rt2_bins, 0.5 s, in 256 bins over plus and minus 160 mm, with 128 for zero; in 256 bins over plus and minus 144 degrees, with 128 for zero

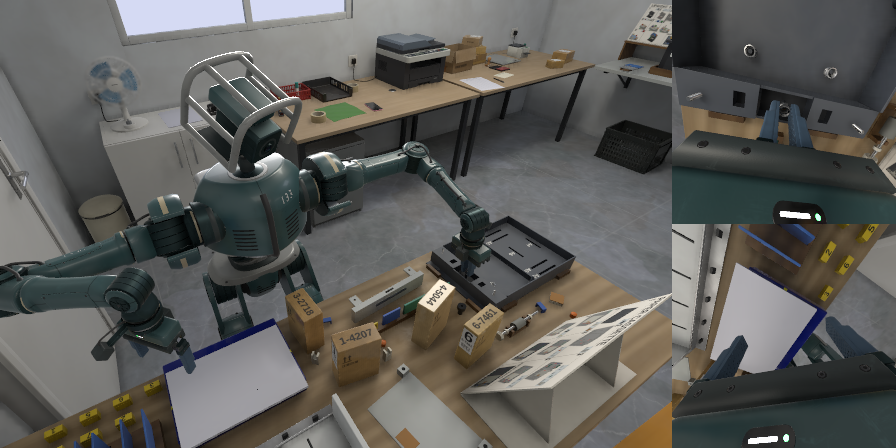R 296 -312 987, 0 0 -100, -76 -65 0, 110. L 343 547 842, 0 13 -99, 100 0 0, 14. Base. Camera 865 -221 1673, -69 39 -61, 51 86 -2

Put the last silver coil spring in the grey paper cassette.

0 128 128 128 128 128 128 0 128 128 117 128 128 128 229 128 128 128
